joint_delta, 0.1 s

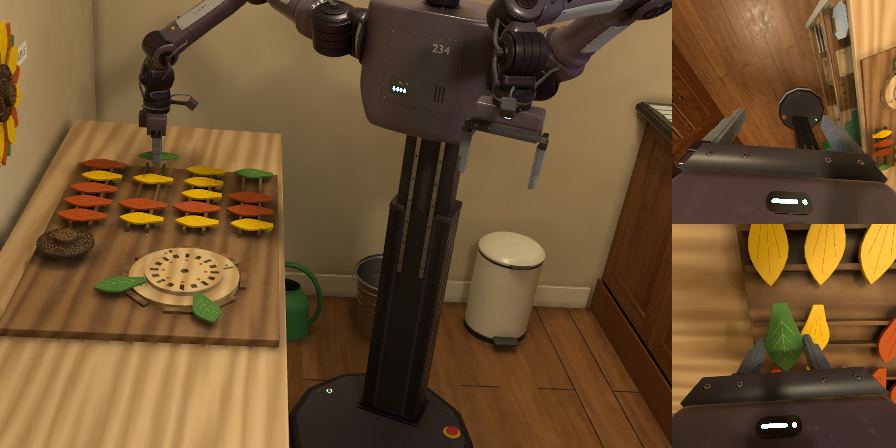R joints 71 122 -114 85 -50 13 115, 67 -682 86, 0 0 -100, 87 50 0, 52. L joints -27 144 43 106 -77 44 143, 453 234 422, 0 0 -100, 0 -100 0, 110. Torso joints 862. Base. Camera 1788 413 980, -84 -29 -46, -37 92 10

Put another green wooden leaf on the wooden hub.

R467521553605486458411489 L500503500497499503498500 T498 B500500500
